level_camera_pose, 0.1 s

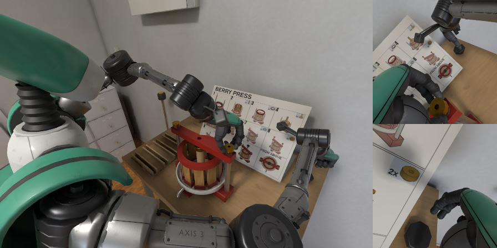R 397 507 428, 0 100 0, 88 0 48, 60, tips 15 9 124, 24 84 125, 7 84 126, -10 41 66, -22 39 59. L 93 340 383, 4 100 -2, -89 2 -45, 22, tips 15 -28 124, 24 -64 126, 6 -65 125, -10 -43 56, -22 -41 51. Base. Camera 580, -5 54 84, 100 10 0
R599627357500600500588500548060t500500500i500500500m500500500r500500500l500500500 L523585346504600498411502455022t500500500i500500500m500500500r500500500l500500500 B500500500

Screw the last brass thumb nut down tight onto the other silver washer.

Ri500499500m500499500 L523586346504600498411502455007t501487497i499506498m500505498
